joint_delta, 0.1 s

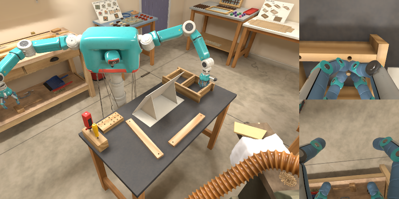R joints 42 87 -56 63 -82 76 -98, 394 -681 154, -2 -1 -100, -12 -99 1, 92, tips 0 -53 124, 53 0 123, 0 52 123, -53 0 123. L joints 63 116 -117 88 -59 43 -33, 171 728 125, -1 3 -100, 100 1 -1, 2, tips 0 6 122, 7 0 121, 0 -10 123, -8 0 123. Torso joints 495. Base. Camera 1399 273 1033, -76 1 -65, 1 100 1

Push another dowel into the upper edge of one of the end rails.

R500500500500500500500501t500500500i500500500m500500500r500500500 L493485492494510484498498t500490494i482499487m500520487r518499488 B500500500
